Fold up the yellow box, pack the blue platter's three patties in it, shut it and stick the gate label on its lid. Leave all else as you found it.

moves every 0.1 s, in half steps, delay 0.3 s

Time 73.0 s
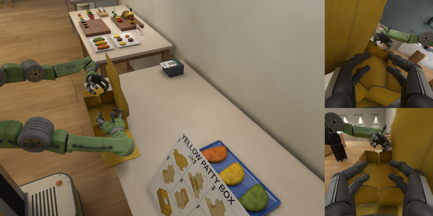C540 R431676447458514590590499543050t518467647i518533647m482532646r482468646e387639381 L412671493545516412423457452036t518526647i518474647m482471648r482526647e330643496

Rr500495501 Lm500487500
L502508496m500488500
Rm500502501 L499478497m500488500
Rr500495501 L489466508497500501500m500492500
Rm500504501 L476474526509498486500m500503500
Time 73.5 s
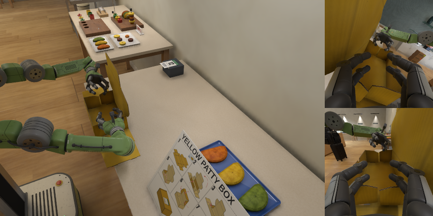C540 R430676447458515589590499543050t518467647i518533647m482532646r482469646e387639381 L412672493545516412423458453036t518526647i518474647m482471647r482526647e331643496

Rr500498500 L462494537519498478500m500511499
Rm500505500 L459502540524498474500m500512499
Rr500499500 L460504538525498474500
Rm500505500 L460506537525498474500
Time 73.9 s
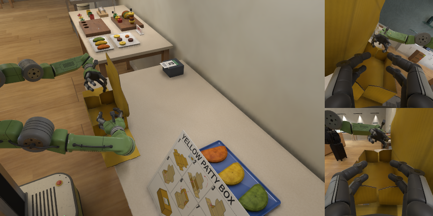C540 R431676448458515589590499543050t518467647i518533647m482531647r482465647e386639381 L409667495546517413422460451036t518526647i518474647m482461647r482526647e327642495

L459508536525498474500m500502500
Rm500505500 L458510533525498474500
Rr500499500 L458510533525498476500t500506500i500494500m500495500r500506500
L459510531525500476500t500512500i500489500m500489500r500511500
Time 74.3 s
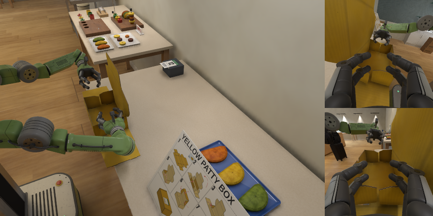C540 R431676448458515589590499543050t518467647i518533647m482532647r482466647e387639381 L399667503551523417418486445036t518526647i518474647m482473646r482526647e321644495

L458512529525500474500t500516500i500484500m500484500r500516500
L457514526525498474500t500517500i500482500m500483500r500518500
L453516524525498474500i500487500r500513500
L454518522524498474500m500493500
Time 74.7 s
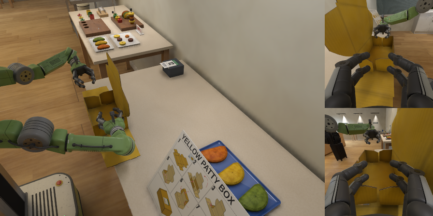C540 R431676448458515589590499543050t518467647i518533647m482533647r482467647e387639381 L390669511558528423419512443046t518531647i518470647m482469647r482530647e314646493

L454522518524498474500
L453524515525498476500
Rm500503500r500499501 L450526512525498476500
L450528507525498474500
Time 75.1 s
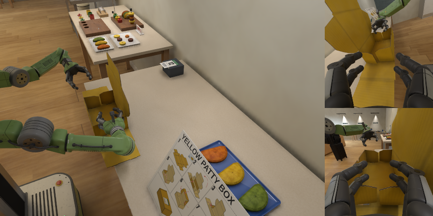C540 R431676448458515589590499543050t518467647i518533647m482534647r482467646e387639381 L380672516565530430425538446079t518547647i518453647m482453647r482547647e308649490

L451534505525498474500
Rm500502499 L452538504525498476500
Rr500499500 L454542503525498474500
L459546503525498474500
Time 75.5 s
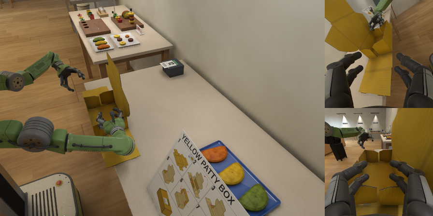C540 R431676448458515589590499543050t518467647i518533647m482534647r482467647e387639381 L370677519571529436434558453080t518548647i518452647m482453647r482548647e303653485

L464550501525498476500
L468556502525498476500
Rm500503501 L474564503525498474500
L482572505525498474500
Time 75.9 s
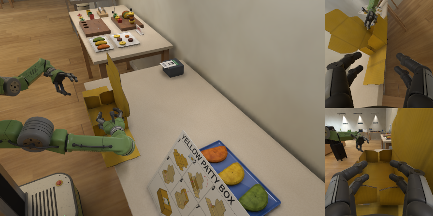C540 R431676447458515589590499543050t518467647i518533647m482533646r482467647e387639381 L358686520578526444450580467080t518548647i518452647m482453647r482548647e299657480

L493582506525498474500
L506590507526498477500
L524592509526496477500
Rm500502501 L547588513524496478500
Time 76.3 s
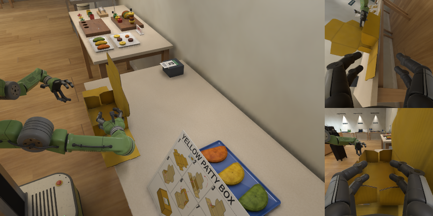C540 R431676447458515589590499543050t518467647i518533647m482533646r482467647e387639381 L352699521584520449467593482080t518548647i518452647m482453647r482548647e297663480

Rr500498500 L570568516518496484500
L590542516513498491500
Rm500501500 L578522513508498497500
L543510507
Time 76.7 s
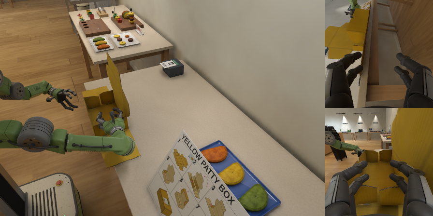C540 R431676447458515589590499543050t518467647i518533647m482534647r482467647e387639381 L356717523588512453486599498080t518548647i518452647m482453647r482548647e298668488

Rr500499500
hold
L502500501502500501500
hold
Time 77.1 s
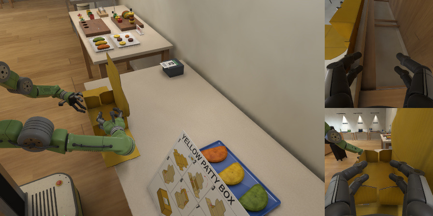C540 R431676448458516589590499543050t518467647i518533647m482532647r482466647e387639381 L370723525589510455491600504080t518548647i518452647m482453647r482548647e303666497

hold
hold
hold
Rm500503499 L504502500
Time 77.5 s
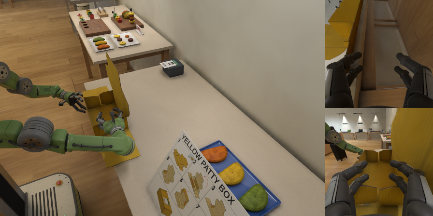C540 R431676448458515589590499543050t518467647i518533647m482532647r482467646e387639381 L370723525589511455491599505080t518548647i518452647m482453647r482548647e303666497

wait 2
Rm500504500
hold
Rm500504501 L502498501
R490526498506498496500 L501482503501508503500
R490524498509498491500m500504501r500499501e487524498 L500470504501514503500
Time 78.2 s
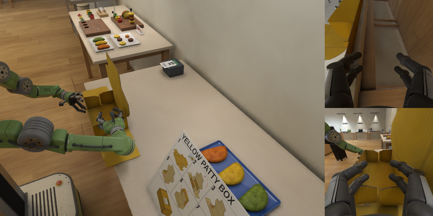C540 R431676448458515589590499543050t518467647i518533647m482532646r482467646e387639381 L370723525589511455491599505080t518548647i518452647m482453647r482548647e304666497

R490524498 L502476505501512503500
hold
Rm500499500
Rm500497500
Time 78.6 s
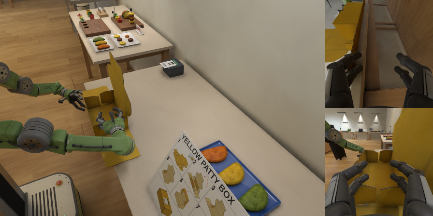C540 R431676448458515589590496543050t518467647i518533647m482536647r482466647e386640381 L370719526586512450490599506080t518548647i518452647m482453647r482548647e304665497

L501496498502502501500
Rm500496500 L504472495504514502500
Rm500496500 L506448492507526503500
Rm500495500 L509438491511532505500
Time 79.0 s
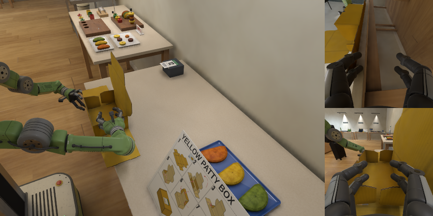C540 R431676448458515589590496543050t518467647i518533647m482537647r482467647e386640381 L370719526585512448489599506080t518548647i518452647m482453647r482548647e304665498

L510442487511534505500m500499500
Rm500496499 L511446485511534505500
Rm500496499 L514448485513534506500
R489526499503500499500r500500499 L519448478516532508500
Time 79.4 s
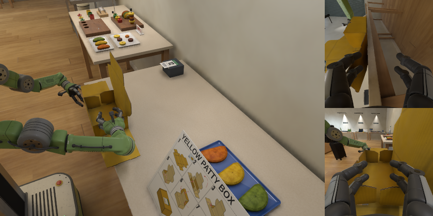C540 R431676448458515589590496543050t518467647i518533647m482535647r482467647e386640381 L371708524574519435488598514080t518548647i518452647m482453647r482548647e306663498

R490528498501500503500 L524448472517530510500e528456502
R490530498502500505500 L526450468517530510500
R490530498501500507500r500501500 L529450467517530510500m500498500
Re489542499 L538454463518528504500e536434499
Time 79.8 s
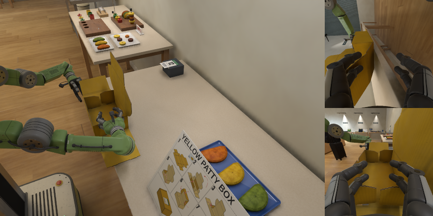C540 R431676448458515589590497543050t518467647i518533647m482533646r482466647e386640381 L373698520555530422487595528080t518548647i518452647m482453647r482548647e311657501

Rm500503501r500500501 L552456460519526498500
Rm500505501 L565464460507518499500
Rm500506501 L572470461496508505500
Rm500506501r500498501 L559482459487492509500
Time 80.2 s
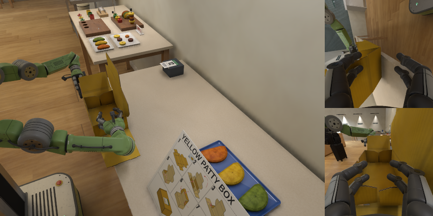C540 R431676448458515589590500543050t518467647i518533647m482528646r482468646e386641381 L379688513537543417490590542080t518548647i518452647m482453647r482548647e318644501

Rm500507501 L543488456484480510500m500497500
Rm500507500 L528478456490480506500
Rm500507500 L522466457498486504500
Rm500507500r500499500 L523478456513492506500
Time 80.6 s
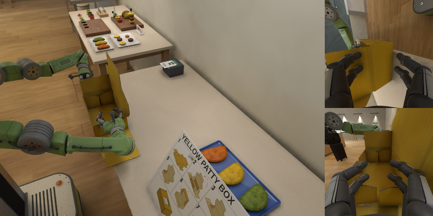C540 R431676448458515589591500543050t518467647i518533647m482529647r482467647e385642381 L391682505532542415489591541080t518548647i518452647m482453647r482548647e324642499

Rm500507500 L523498456523498511500i500501500m500500499r500499500
Rm500507500 L519508465531500515500t500499500i500499500m500502500
Rm500507500 L514514476533500518500
Rr500498500 L511520481533500518500
